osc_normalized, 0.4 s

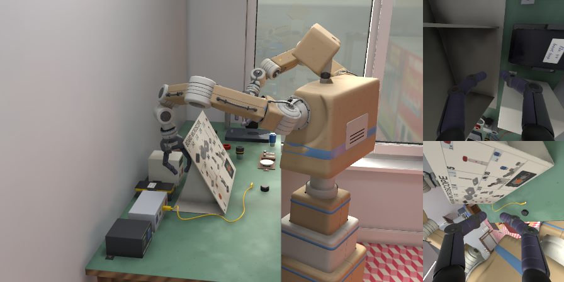R 351 93 238, -18 76 -62, -29 -64 -71, 24, tips 0 -21 146, 0 19 147. L 405 398 95, -15 -22 -97, 78 57 -25, 25, tips 0 21 146, 0 -21 146. Base. Camera -738 1593 785, 60 -73 -33, -77 -64 1

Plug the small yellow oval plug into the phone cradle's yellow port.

[-0.001, 0.002, 0.000, 0.000, 0.000, 0.000, 0.62, 0.000, 0.000, 0.000, 0.000, 0.000, 0.000, 0.047, -0.156, -0.161, -0.026, 0.001, -0.096, 0.60, 0.000, 0.000, 0.000, 0.000, 0.000, 0.000, 0.000, 0.000, 0.000]
